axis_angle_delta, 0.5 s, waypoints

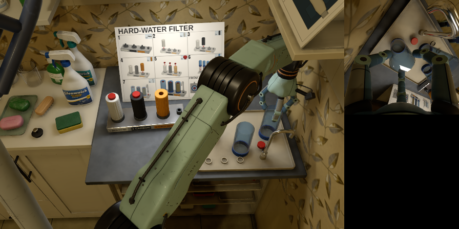R 552 -233 131, -17 -1 -99, -57 82 9, 53, tips 0 -33 146, 31 18 146, -31 18 146. Base. Camera -166 -179 910, 58 27 -77, 37 -93 -4

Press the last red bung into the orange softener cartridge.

position: 1.6 1.6 0.6; gripper: 3.8; thumb: 0.0 2.1 -0.8; index: -2.7 -1.6 -1.2; middle: 2.8 -1.6 -1.3
base: 0.0 0.0 0.0
